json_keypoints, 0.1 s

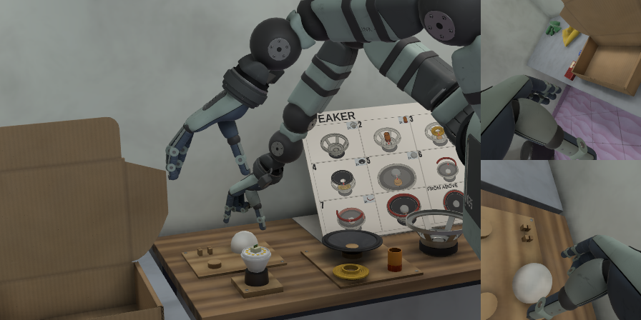R 500 -463 69, 1 0 -100, 86 -50 1, 55, tips 12 -6 104, 12 85 105, 5 37 62, -9 33 55. L 525 66 337, 0 0 -100, -100 0 0, 81, tips 13 10 103, 18 -89 104, 3 -89 105, -11 -90 102. Base. Camera 438 1157 645, 4 -96 -26, -100 -3 -3
{"right": {"points": [498.7, -463.8, 189.0, 467.7, -444.7, 68.8, 532.2, -482.2, 69.3], "thumb": [12.4, -6.5, 104.2], "index": [12.5, 84.6, 105.2], "middle": [5.3, 36.9, 62.1], "ring": [-8.8, 33.5, 55.0]}, "left": {"points": [525.4, 66.2, 457.2, 474.9, 66.4, 337.3, 575.5, 66.4, 337.1], "thumb": [12.6, 10.3, 103.3], "index": [17.7, -89.0, 104.3], "middle": [3.4, -89.5, 105.3], "ring": [-10.6, -90.1, 102.1]}, "base": [0.0, 0.0, 0.000]}

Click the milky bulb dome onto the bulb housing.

{"right": {"points": [498.9, -464.0, 175.6, 470.9, -446.8, 55.4, 529.2, -480.2, 55.8], "thumb": [12.4, -0.6, 104.2], "index": [12.5, 80.5, 105.3], "middle": [5.3, 36.9, 62.2], "ring": [-8.8, 33.4, 55.1]}, "left": {"points": [525.1, 66.4, 457.2, 474.8, 66.5, 337.2, 575.4, 66.5, 337.2]}}
